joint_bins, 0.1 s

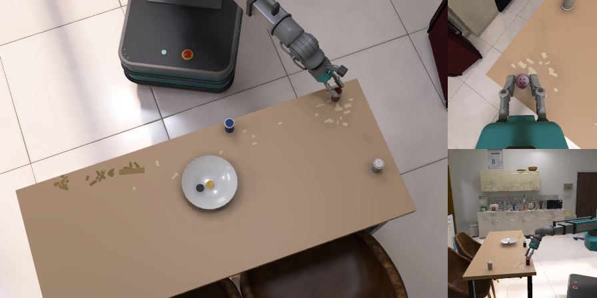R joints -48 81 77 16 -48 157, 532 601 823, 30 64 -71, 91 -42 -1, 24. Torso joints 462. Camera 1360 360 2656, -31 -4 -95, -13 99 -1

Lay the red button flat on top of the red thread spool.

128 129 129 126 126 130 68 128
